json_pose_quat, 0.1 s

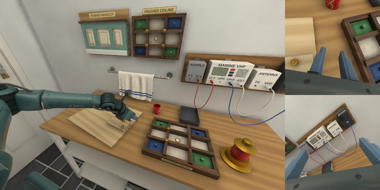R 345 -437 408, 100 4 -7, 1 -92 -40, 110. L 513 231 103, 55 -30 -78, -47 -88 0, 29. Base. Head 21 30. Camera 114 32 500, 81 31 -50, 35 -94 0
{"right": {"position": [0.345, -0.437, 0.408], "rotation": [0.155, -0.718, 0.136, -0.664], "gripper": 0.110}, "left": {"position": [0.513, 0.231, 0.103], "rotation": [0.082, 0.914, -0.231, 0.324], "gripper": 0.029}, "base": [0.000, 0.000, 0.000], "head": [0.359, 0.520]}

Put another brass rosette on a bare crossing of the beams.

{"right": {"rotation": [0.155, -0.719, 0.136, -0.664]}, "left": {"position": [0.526, 0.289, 0.100], "rotation": [0.087, 0.907, -0.252, 0.326]}}
